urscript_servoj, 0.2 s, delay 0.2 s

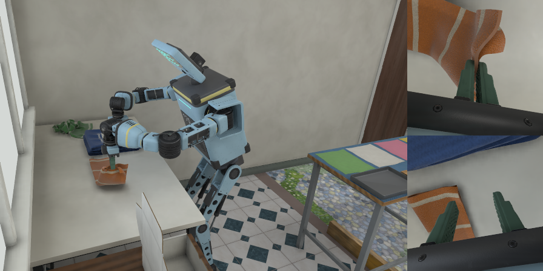R joints 83 52 -64 112 76 -100 -34, 453 -264 944, 0 0 -100, -100 1 0, 50. L joints 100 23 -79 77 80 -95 54, 569 128 965, 0 0 -100, -2 100 0, 5. Torso joints 460. Base. Camera 809 1556 1769, -41 -82 -40, -90 43 6
servoj([1.4523, 0.9011, -1.1207, 1.9463, 1.3310, -1.7386, -0.5964]) # right
rq_move(138) # right
servoj([1.7537, 0.3986, -1.3812, 1.3462, 1.3890, -1.6592, 0.9460]) # left
rq_move(243) # left
set_torso([0.460])
set_base([0.000, 0.000, 0.0000])

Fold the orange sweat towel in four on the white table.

servoj([1.4506, 0.9043, -1.1200, 1.9459, 1.3315, -1.7359, -0.5996]) # right
servoj([1.7539, 0.3960, -1.3824, 1.3441, 1.3879, -1.6596, 0.9459]) # left
rq_move(255) # left
set_base([0.000, -0.002, -0.0001])
